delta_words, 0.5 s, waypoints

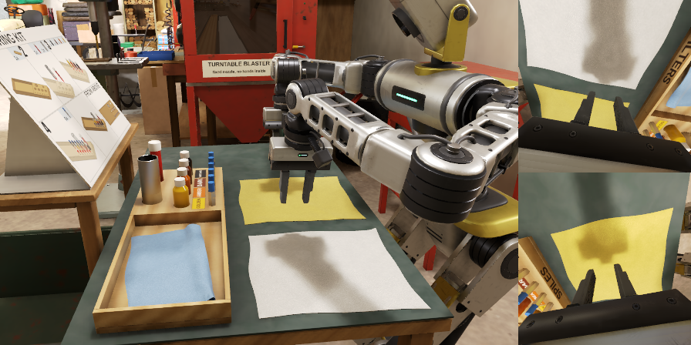R 63 359 1000, -2 100 -10, 99 3 11, 34. L 67 357 758, -7 99 16, -99 -5 -11, 34. Base. Camera 453, 0 37 93, 100 1 0

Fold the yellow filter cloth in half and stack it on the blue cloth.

R right 16 down 46 away 48 tipaway 1 tipright 2 L right 30 down 41 away 79 tipright 3 B500500500
